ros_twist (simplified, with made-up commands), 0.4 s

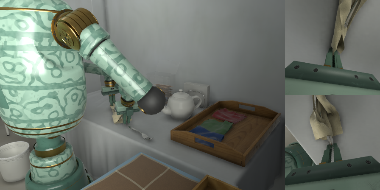R 351 -94 22, 16 35 -92, 90 -44 -1, 9. L 462 146 17, -2 -5 -100, -92 40 -1, 4. Base. Camera -332 -884 495, 68 66 -31, 69 -72 -5

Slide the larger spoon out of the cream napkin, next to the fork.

right_twist: {linear: {x: -0.002, y: -0.005, z: -0.001}, angular: {x: 0.00, y: 0.00, z: 0.00}}
right_gripper: {position: 0.009}
left_twist: {linear: {x: 0.000, y: 0.000, z: 0.000}, angular: {x: 0.00, y: 0.00, z: 0.00}}
left_gripper: {position: 0.004}
cmd_vel: {linear: {x: 0.000, y: 0.000}, angular: {z: 0.000}}
